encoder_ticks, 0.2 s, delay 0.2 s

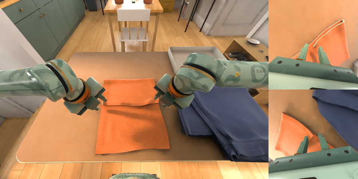R joints 97 42 -84 135 -142 103 100, 438 -108 38, 24 17 -96, -61 -74 -28, 35. L joints 92 48 -80 140 101 -107 -9, 425 137 38, 27 -15 -95, 69 -66 30, 35. Torso joints 182. Base. Head 0 53. Camera 215 0 405, 61 0 -80, 0 -100 0
3148,2530,1087,3580,434,3215,3187,35,3095,2597,1135,3646,3197,836,1947,35,182,0,0,2048,2049,2647

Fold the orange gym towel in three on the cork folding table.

3190,2552,1128,3605,491,3251,3170,35,3166,2617,1151,3673,3293,815,1970,38,182,0,0,2048,2049,2646
